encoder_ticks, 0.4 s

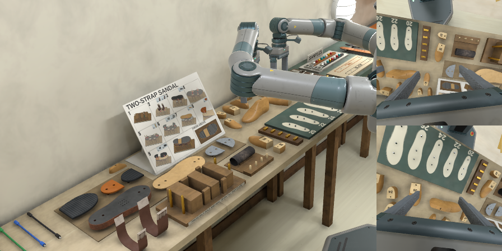R joints 81 55 -71 107 -83 97 -123, 563 -293 139, -5 16 -99, 7 98 16, 128. L joints 97 17 -82 93 -82 100 -103, 595 16 211, 0 0 -100, 0 100 0, 128. Torso joints 629. Base. Camera -21 1701 1001, 42 -78 -46, -89 -44 -8
2975,2668,1242,3268,1101,3156,647,128,3156,2240,1117,3106,1110,3184,879,128,629,0,0,2048

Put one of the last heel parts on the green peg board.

3067,2604,1150,3247,1081,3170,672,128,3158,2240,1117,3106,1112,3184,879,128,628,0,0,2048
